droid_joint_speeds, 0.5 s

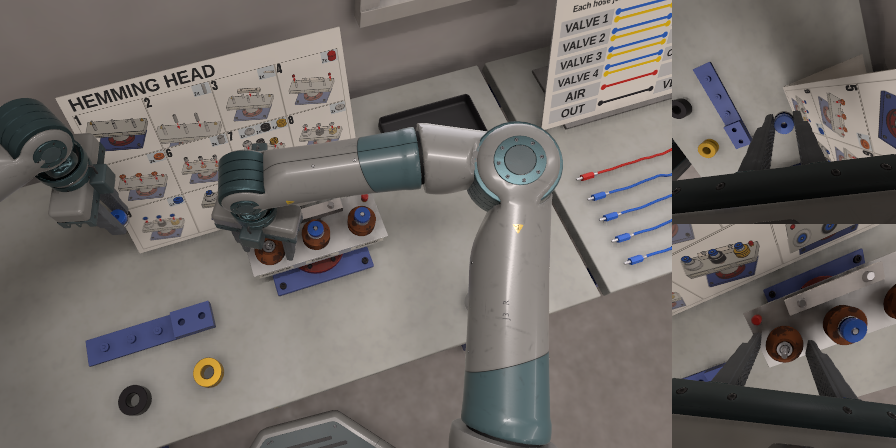R joints 107 23 -102 106 -76 81 -74, 551 -53 116, 0 0 -100, -43 -90 0, 69. L joints 110 33 -100 92 106 -91 138, 639 183 184, 0 0 -100, 99 -17 0, 28. Torso joints 642. Base. Camera 233 -95 959, 37 -9 -93, -24 -97 0

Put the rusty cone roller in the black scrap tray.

[0.02, 0.00, 0.01, -0.01, 0.03, 0.02, -0.01, 0.64, 0.00, 0.00, 0.00, 0.00, 0.00, 0.00, 0.00, 0.83, 0.000, 0.000, 0.000, 0.000]
